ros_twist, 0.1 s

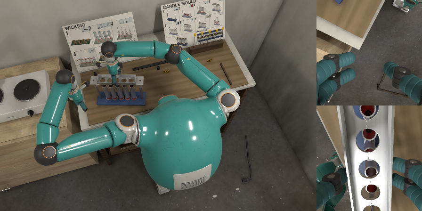R 373 226 1091, 1 2 -100, 96 -29 0, 48, tips 0 -32 145, 12 33 147, -12 33 146. L 245 419 1124, 0 0 -100, -91 -42 0, 35, tips 0 27 146, 12 -25 147, -12 -25 146. Base. Camera -417 200 2193, 46 -11 -88, -27 -96 -2

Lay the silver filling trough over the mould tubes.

right_twist: {linear: {x: 0.006, y: 0.005, z: -0.025}, angular: {x: 0.00, y: 0.00, z: 0.00}}
right_gripper: {position: 0.033}
right_thumb: {thumb_x: 0.000, thumb_y: 0.000, thumb_z: 0.000}
right_index: {index_x: 0.000, index_y: 0.000, index_z: 0.000}
right_middle: {middle_x: 0.000, middle_y: 0.000, middle_z: 0.000}
left_twist: {linear: {x: 0.000, y: 0.000, z: 0.000}, angular: {x: 0.00, y: 0.00, z: 0.00}}
left_gripper: {position: 0.035}
left_thumb: {thumb_x: 0.000, thumb_y: 0.000, thumb_z: 0.000}
left_index: {index_x: 0.000, index_y: 0.000, index_z: 0.000}
left_middle: {middle_x: 0.000, middle_y: 0.000, middle_z: 0.000}
cmd_vel: {linear: {x: 0.000, y: 0.000}, angular: {z: 0.00}}
